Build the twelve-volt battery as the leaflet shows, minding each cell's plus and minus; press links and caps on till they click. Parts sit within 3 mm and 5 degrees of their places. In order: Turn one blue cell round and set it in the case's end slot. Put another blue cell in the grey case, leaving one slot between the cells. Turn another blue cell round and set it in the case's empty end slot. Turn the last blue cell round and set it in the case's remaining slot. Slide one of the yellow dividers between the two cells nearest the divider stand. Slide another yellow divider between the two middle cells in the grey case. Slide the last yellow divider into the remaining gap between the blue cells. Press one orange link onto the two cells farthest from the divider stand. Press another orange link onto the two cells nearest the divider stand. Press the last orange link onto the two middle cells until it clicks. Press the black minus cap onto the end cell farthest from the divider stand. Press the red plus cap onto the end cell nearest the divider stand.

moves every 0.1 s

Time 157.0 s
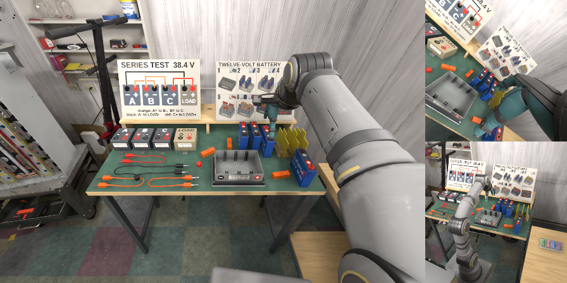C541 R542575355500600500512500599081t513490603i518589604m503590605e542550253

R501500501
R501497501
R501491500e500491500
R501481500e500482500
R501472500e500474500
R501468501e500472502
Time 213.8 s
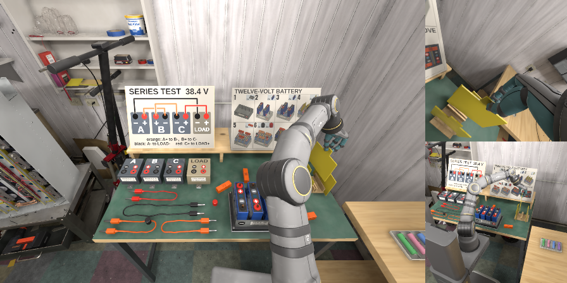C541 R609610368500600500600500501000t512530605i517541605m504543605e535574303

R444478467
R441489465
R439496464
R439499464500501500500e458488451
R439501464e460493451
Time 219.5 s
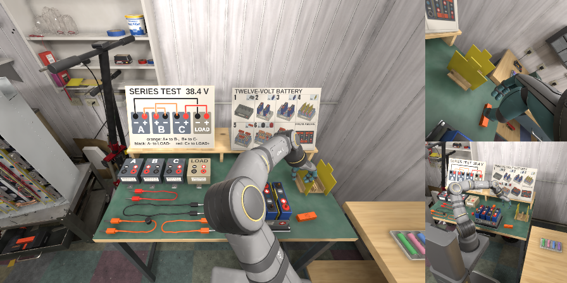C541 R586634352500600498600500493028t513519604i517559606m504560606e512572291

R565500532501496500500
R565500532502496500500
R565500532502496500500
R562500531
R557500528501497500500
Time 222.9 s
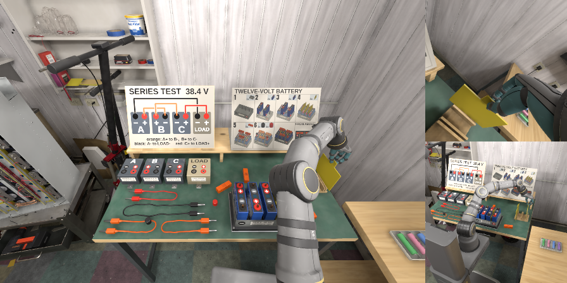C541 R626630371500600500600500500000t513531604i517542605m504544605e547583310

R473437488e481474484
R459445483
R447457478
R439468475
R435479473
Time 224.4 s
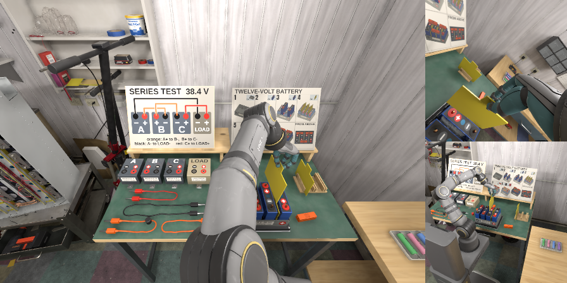C541 R553606342500600501600500501000t513531604i518542605m504544605e503565264

R473524489
R490521496
R499513500
R501506500
hold
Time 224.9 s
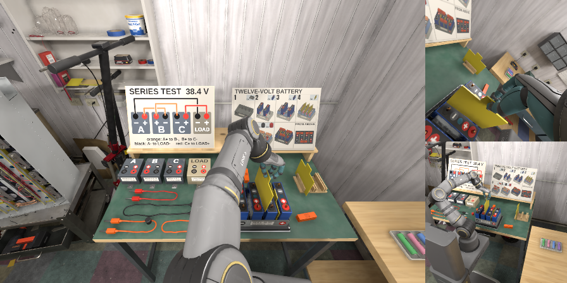C541 R546613339500600500600500500000t513531604i518542605m504544605e499567260

hold
hold
R502500501500502499500t502508497i499495498
R503500502500504498500
R504501502500506497500
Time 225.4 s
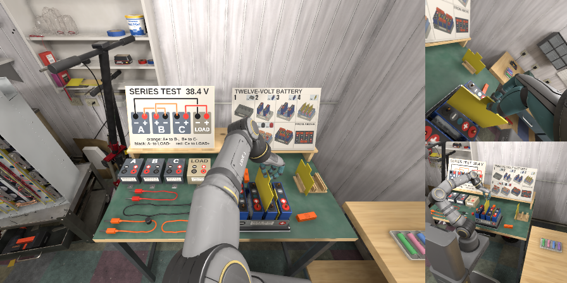C541 R546614339501600500600499499000t513531604i518541605m504544605e499568261

R504502502499506497500
R503505501499505498500t502509498i500497499
R502510501499504498500
R501518500500502499500
R501526500
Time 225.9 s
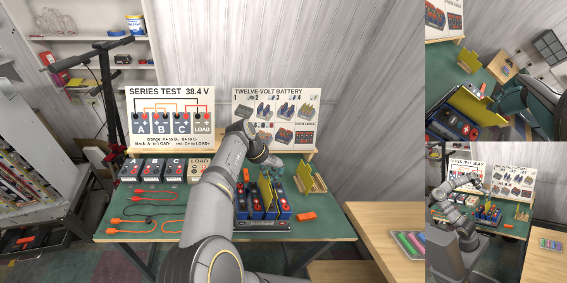C541 R547617339505600499600495492000t513531605i518541605m504544605e497570264

R501530500
R501530500
R501526501
R502521500
R502513500
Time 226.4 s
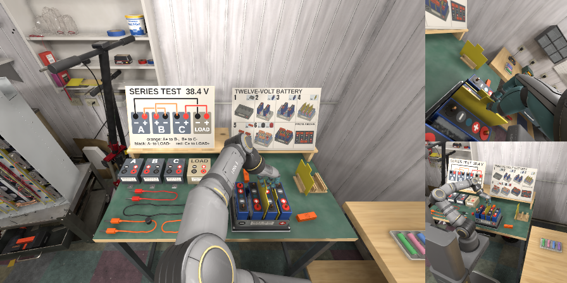C541 R547628339505600499600495492000t513531605i518542605m504544605e495573265

hold
hold
hold
R500508501
R500516501
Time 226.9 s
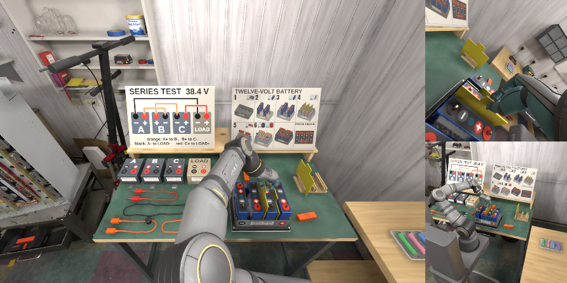C541 R547631339505600499600495492000t513531605i518542605m504544605e494573265

R500525501
R501527500
R501524500
R501519500
R501511500
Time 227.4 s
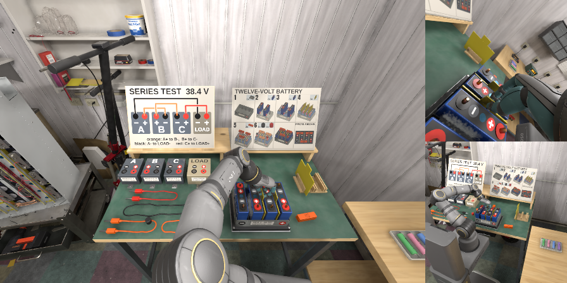C541 R547641339505600499600495492000t513531605i518542605m504544605e493576267

hold
Rt503509497m500497498
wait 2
Rt501504499i500498499m500498499
R501499501t499500500i500501500m500500501
Rt500499500m500501500
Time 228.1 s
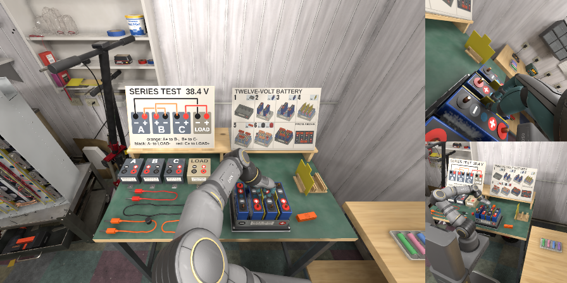C541 R547642339505600499600495492001t513529605i518541605m504544605e492577267

Rt500499500i500502501m500502500
R501497500t500498500i500503501m500503500
R501493500t500498500i500505501m500504500
R502484500t500492499i500516500m500509500
R505477502t500488499i500517500m500513500
